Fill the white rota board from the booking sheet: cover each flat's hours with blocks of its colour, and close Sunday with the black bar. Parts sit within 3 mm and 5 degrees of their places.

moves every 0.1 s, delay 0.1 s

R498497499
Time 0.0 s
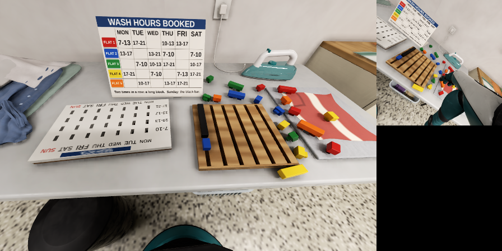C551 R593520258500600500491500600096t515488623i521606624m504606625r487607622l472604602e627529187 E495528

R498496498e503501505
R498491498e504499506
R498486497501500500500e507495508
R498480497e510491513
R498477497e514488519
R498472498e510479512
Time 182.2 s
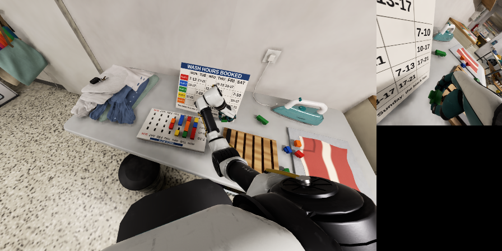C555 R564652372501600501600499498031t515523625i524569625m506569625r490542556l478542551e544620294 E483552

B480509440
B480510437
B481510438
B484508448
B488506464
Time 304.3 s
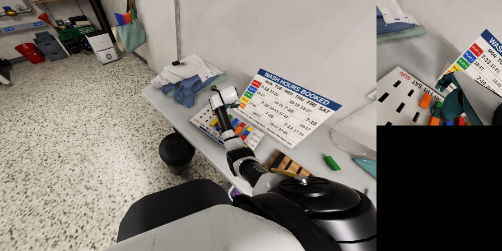C555 R572648392501600501565499576042t515518624i524575625m506576625r490541559l478540553e561619294 E483552

R545484489499489500500r500500504l501499503
R535490492499491500500r500500502
R519495495r500500502l501499503
R506497497500498500500r500500502
Ri499500500
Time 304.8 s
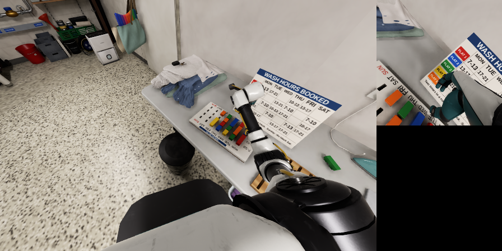C555 R590640388500600500552500585043t515518624i524576625m506576625r490541565l479539558e583614289 E483552

Rr500500501l500500501
hold
R500498499 B500500498
B500500491
B500500482
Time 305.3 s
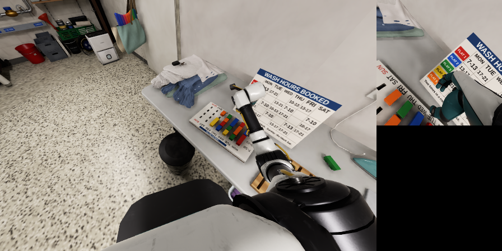C555 R591640388500600500552500585043t515518624i523576625m506576625r490541566l479539560e584614289 E483552

B500500472
B500500462
B500500453
B500500446
B500500438
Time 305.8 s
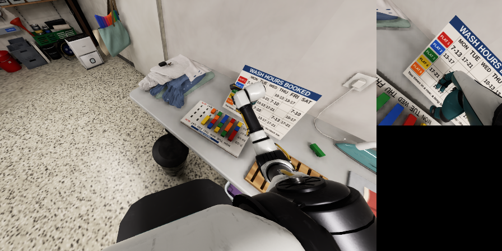C555 R591640388500600500552500585043t515518624i523576625m506576625r490541566l479539560e585614287 E483552

B500500431
B500500426
B500500422
B500500419
B500500418
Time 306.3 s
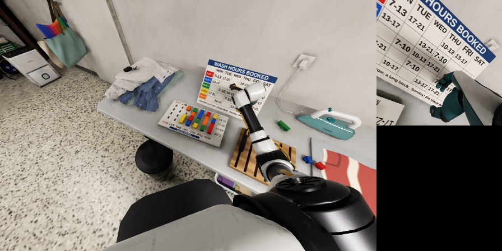C555 R591640388500600500552500585043t515518624i523576625m506576625r490541566l479539560e584614289 E483552

B500500418
B500500419
B500500420
B500500423
B500500427
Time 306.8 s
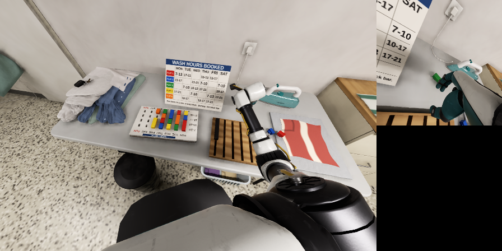C555 R591640388500600500552500585043t515518624i523576625m506576625r490541566l479539560e586614287 E483552

B500500434
B500500440
B500500447
B500500455
B500500464
